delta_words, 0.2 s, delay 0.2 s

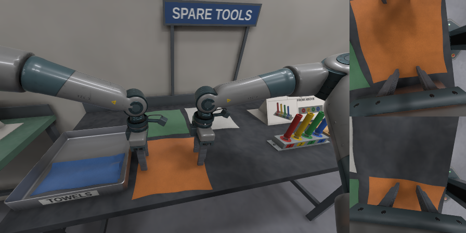R 99 429 378, 0 100 0, 10 0 -100, 58. L -122 430 357, 0 100 0, 10 0 -99, 60. Base. Head -11 32. Camera 449, 0 53 85, 100 0 0

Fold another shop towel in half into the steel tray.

R left 1 L left 3 down 1 near 1 B500500500
